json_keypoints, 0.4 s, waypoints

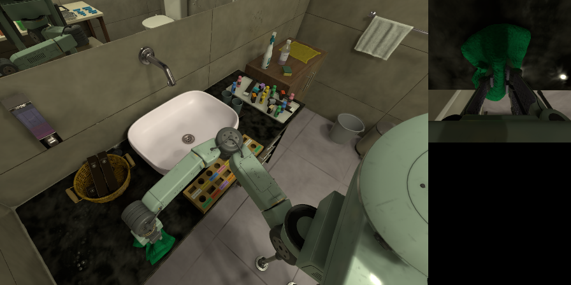R 620 240 38, 0 -1 -100, -8 -100 1, 16. Base. Camera 376 284 864, 32 -53 -78, -80 -59 7
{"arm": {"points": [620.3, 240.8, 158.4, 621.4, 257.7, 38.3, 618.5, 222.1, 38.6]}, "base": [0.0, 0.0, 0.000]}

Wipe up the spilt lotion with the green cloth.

{"arm": {"points": [625.5, 312.4, 156.4, 626.8, 326.3, 36.3, 624.4, 298.0, 36.4]}}
